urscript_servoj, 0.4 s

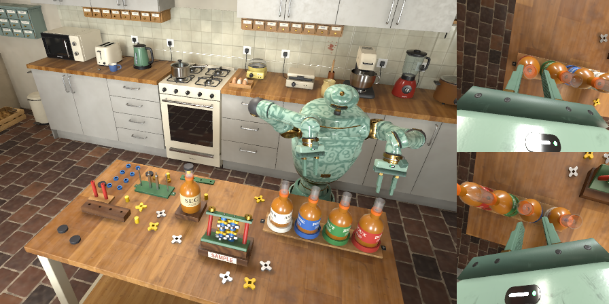R joints -21 135 56 106 137 -86 -115, 538 -230 318, 39 6 -92, 19 -98 2, 38. L joints 123 10 -82 60 -127 110 -1, 655 42 318, 37 -11 -92, -29 -96 0, 38. Torso joints 226. Base. Camera 1598 -607 1106, -84 2 -54, 1 100 2
servoj([-0.3658, 2.3603, 0.9709, 1.8450, 2.3878, -1.5021, -2.0060]) # right
rq_move(168) # right
servoj([2.1444, 0.1716, -1.4380, 1.0497, -2.2120, 1.9189, -0.0219]) # left
rq_move(167) # left
set_torso([0.226])
set_base([0.000, 0.000, 0.0000])

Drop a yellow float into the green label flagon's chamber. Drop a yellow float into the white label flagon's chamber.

servoj([-0.1824, 2.2280, 0.8830, 2.0494, 2.4188, -1.6088, -1.7574]) # right
servoj([2.1443, 0.1727, -1.4378, 1.0510, -2.2127, 1.9185, -0.0214]) # left
